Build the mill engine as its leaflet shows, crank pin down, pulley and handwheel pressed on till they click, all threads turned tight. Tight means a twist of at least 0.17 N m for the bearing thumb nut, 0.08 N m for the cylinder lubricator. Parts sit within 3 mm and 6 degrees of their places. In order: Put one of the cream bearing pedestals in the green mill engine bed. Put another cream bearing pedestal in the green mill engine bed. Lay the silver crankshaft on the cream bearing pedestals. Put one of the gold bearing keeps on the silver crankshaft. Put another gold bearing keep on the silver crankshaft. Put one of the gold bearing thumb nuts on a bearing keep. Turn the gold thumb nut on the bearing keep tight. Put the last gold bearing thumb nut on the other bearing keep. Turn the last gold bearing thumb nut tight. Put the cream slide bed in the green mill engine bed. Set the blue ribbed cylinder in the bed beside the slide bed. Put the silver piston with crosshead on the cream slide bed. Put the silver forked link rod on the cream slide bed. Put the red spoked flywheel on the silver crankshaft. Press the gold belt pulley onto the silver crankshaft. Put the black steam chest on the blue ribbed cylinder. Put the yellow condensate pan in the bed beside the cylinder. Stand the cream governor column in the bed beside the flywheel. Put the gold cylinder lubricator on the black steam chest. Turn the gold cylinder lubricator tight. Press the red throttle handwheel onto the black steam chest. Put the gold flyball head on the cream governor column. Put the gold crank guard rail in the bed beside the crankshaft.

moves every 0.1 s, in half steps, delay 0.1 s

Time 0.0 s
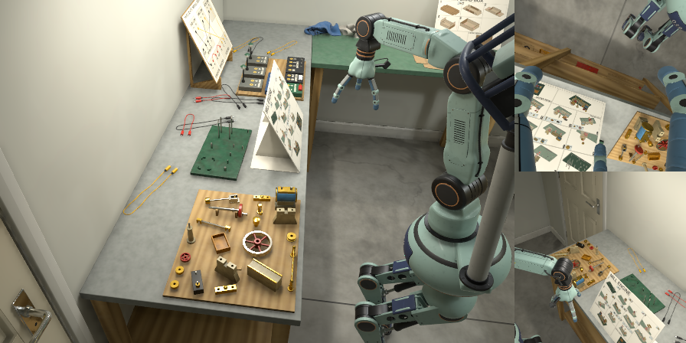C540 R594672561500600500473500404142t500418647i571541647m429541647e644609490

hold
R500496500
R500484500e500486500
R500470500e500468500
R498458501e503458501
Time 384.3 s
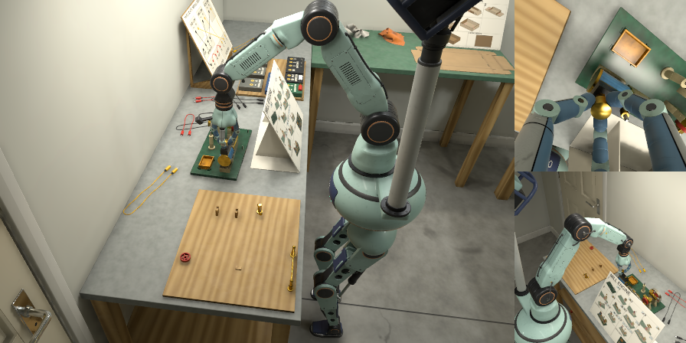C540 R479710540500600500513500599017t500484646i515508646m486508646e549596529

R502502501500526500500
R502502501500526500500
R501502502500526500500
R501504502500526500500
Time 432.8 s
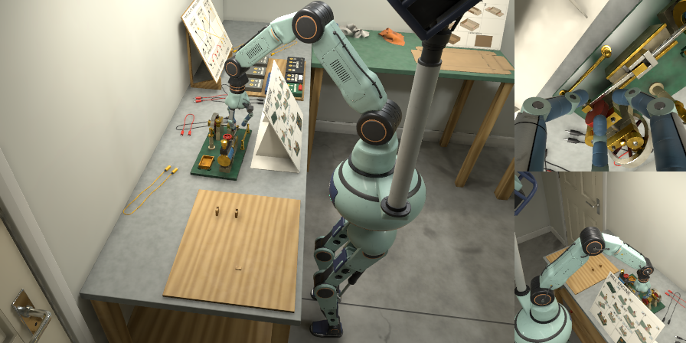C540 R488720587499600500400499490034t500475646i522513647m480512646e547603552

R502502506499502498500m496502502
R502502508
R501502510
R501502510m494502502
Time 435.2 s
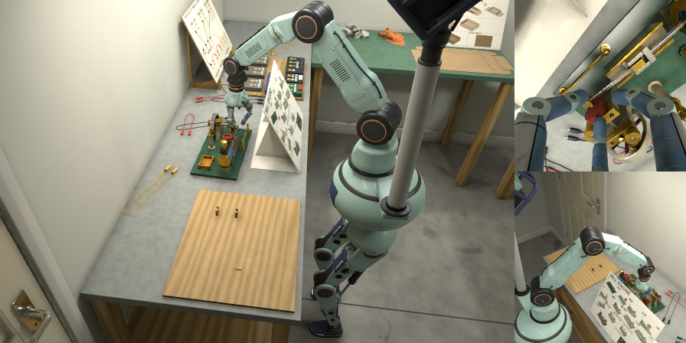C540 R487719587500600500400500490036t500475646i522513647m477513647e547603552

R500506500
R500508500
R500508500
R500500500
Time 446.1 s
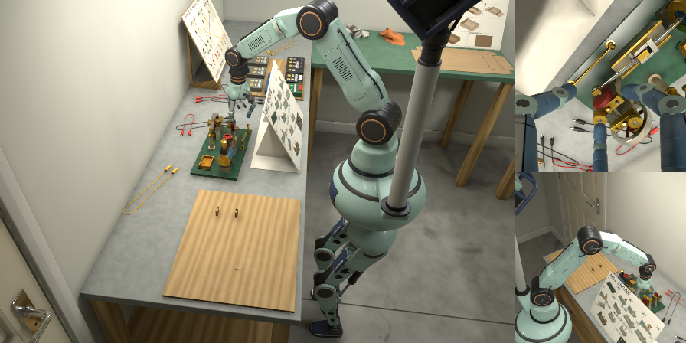C540 R489710590500600500400500490067t500458647i535521647m465520647e550600551

R484406486
R481400482
R481408484
R484422486
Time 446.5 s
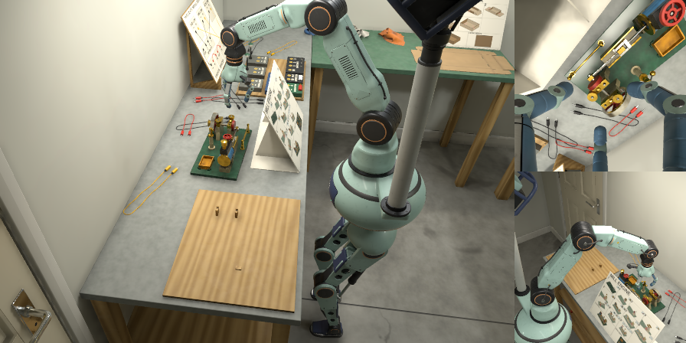C540 R485690586500600500400500490073t500455647i539522647m462522647e555595546

R486442487
R489460490
R493480496
R498494499
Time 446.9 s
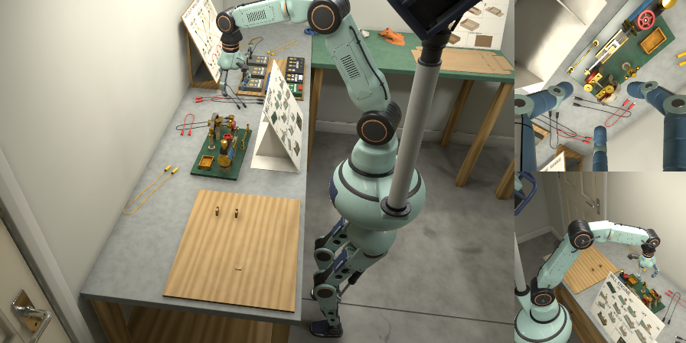C540 R482678584500600500400500490073t500455647i539522647m462522647e556593544

hold
hold
hold
hold
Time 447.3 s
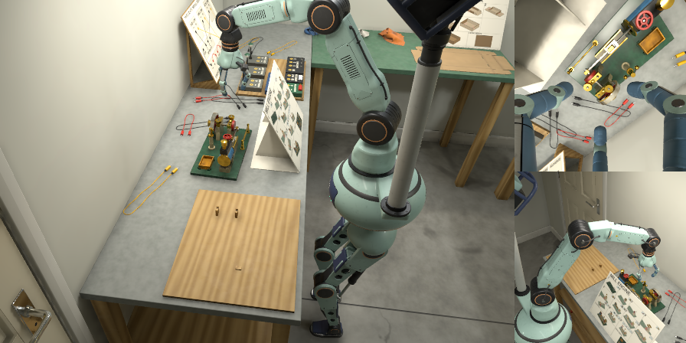C540 R482678584500600500400500490073t500455647i539522647m462522647e556593544

hold
hold
hold
hold
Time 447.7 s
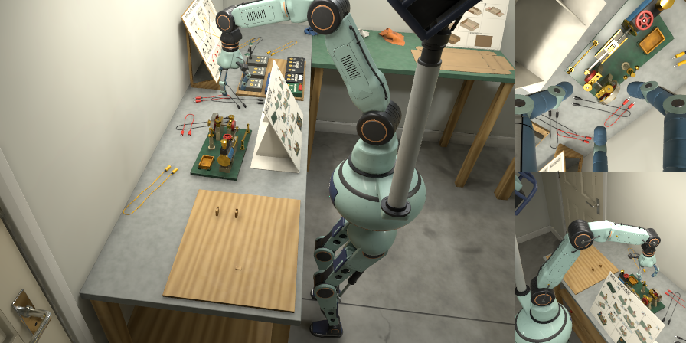C540 R482678584500600500400500490073t500455647i539522647m462522647e556593544

done
